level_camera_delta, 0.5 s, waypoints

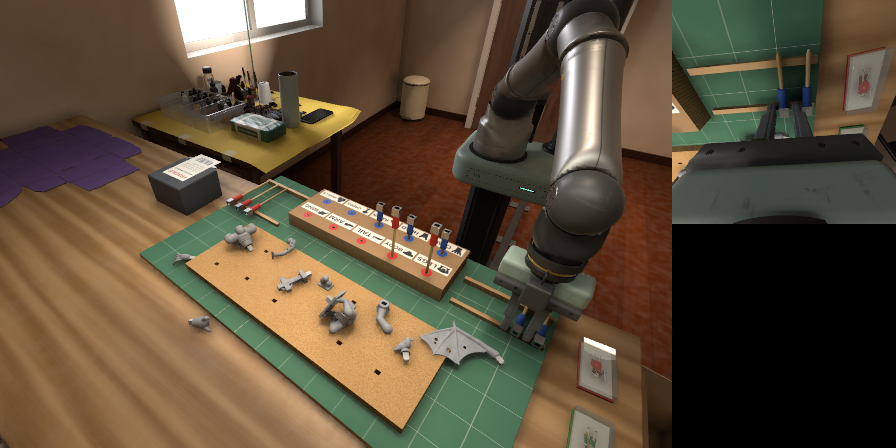R 284 459 335, -6 100 -6, 78 1 -63, 22. Base. Camera 491, 0 61 79, 100 0 0

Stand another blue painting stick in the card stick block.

R500500500500500500478 B500500500
